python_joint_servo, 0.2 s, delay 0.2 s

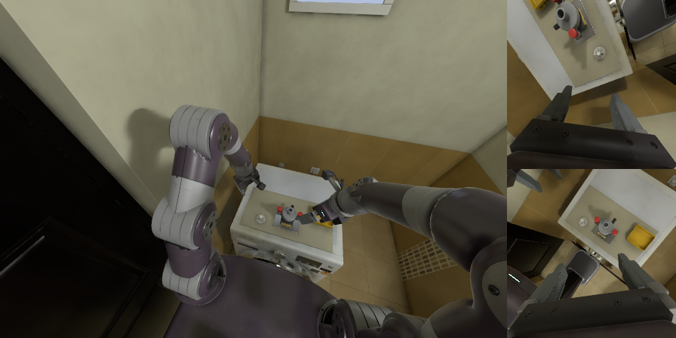R joints -9 -8 11 134 31 32 117, 319 -86 396, 21 30 -93, 74 -68 -5, 94. L joints 1 20 12 119 14 17 38, 422 179 295, 23 -7 -97, -77 60 -22, 70. Torso joints 885. Base. Camera -6 25 913, 64 21 -74, 31 -95 0
right.servo_j([-0.151, -0.133, 0.192, 2.340, 0.541, 0.551, 2.039])
right.gripper.move(0.094)
left.servo_j([0.017, 0.350, 0.205, 2.086, 0.253, 0.294, 0.662])
left.gripper.move(0.070)
torso.move(0.885)
base.move(0.000, 0.000, 0.000)

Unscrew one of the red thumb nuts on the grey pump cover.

right.servo_j([-0.150, -0.133, 0.192, 2.340, 0.542, 0.553, 2.037])
left.servo_j([-0.138, 0.492, 0.248, 1.932, 0.110, 0.327, 0.142])
left.gripper.move(0.061)
